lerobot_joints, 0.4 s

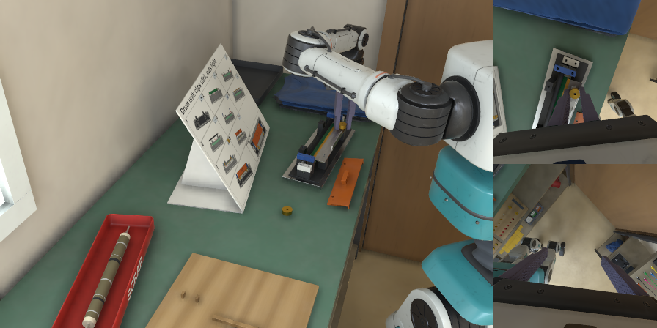R joints -1 114 34 122 -52 102 -136, 290 -331 321, 0 0 -100, 0 -100 0, 128. L joints 92 22 -102 75 96 -80 38, 542 120 65, -1 0 -100, -24 -97 0, 22. Torso joints 363. Base. Camera -620 752 782, 80 -24 -55, -28 -96 1
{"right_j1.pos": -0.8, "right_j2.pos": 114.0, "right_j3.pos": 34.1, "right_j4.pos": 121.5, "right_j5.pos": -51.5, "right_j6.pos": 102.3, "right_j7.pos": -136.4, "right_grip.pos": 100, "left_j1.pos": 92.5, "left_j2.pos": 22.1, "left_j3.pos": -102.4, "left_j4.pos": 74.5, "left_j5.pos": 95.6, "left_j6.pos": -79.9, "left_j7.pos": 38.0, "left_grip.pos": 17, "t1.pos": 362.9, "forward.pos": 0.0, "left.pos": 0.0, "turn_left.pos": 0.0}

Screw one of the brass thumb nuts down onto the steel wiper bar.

{"right_j1.pos": -0.7, "right_j2.pos": 114.4, "right_j3.pos": 34.4, "right_j4.pos": 121.0, "right_j5.pos": -51.0, "right_j6.pos": 102.7, "right_j7.pos": -136.7, "right_grip.pos": 100, "left_j1.pos": 93.0, "left_j2.pos": 22.6, "left_j3.pos": -102.4, "left_j4.pos": 75.0, "left_j5.pos": 96.0, "left_j6.pos": -79.7, "left_j7.pos": -12.3, "left_grip.pos": 0, "t1.pos": 358.8, "forward.pos": -0.1, "left.pos": 0.0, "turn_left.pos": 0.0}
